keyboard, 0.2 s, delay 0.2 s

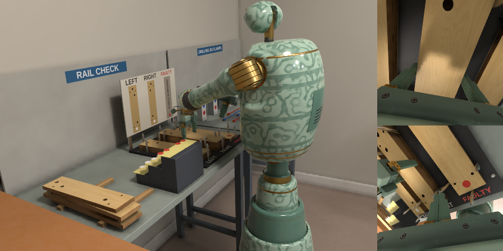R 151 477 1722, -38 90 -22, 78 44 45, 0. L -30 568 1687, 0 100 0, 55 0 84, 91. Base. Camera 623, -2 29 96, 100 6 0

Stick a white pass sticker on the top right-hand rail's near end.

R> a1 f1 s4 L> a1 f2 z19
